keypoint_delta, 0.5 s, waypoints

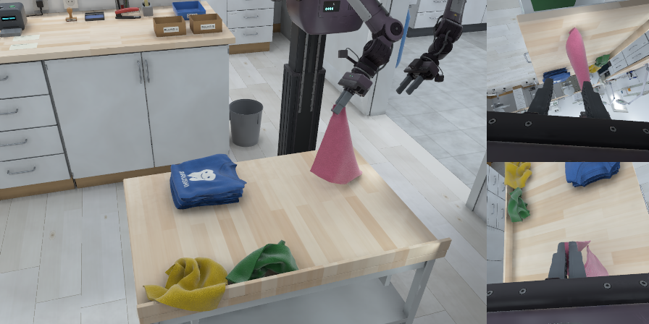R 295 643 1231, -56 74 -39, -22 32 92, 3. L 582 683 1460, -65 56 -52, 36 -37 -85, 40. Base. Camera 1713, 1 56 83, 100 -2 0

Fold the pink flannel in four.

R471552467512500489514500479 L500500500500500500500500500 B500500500
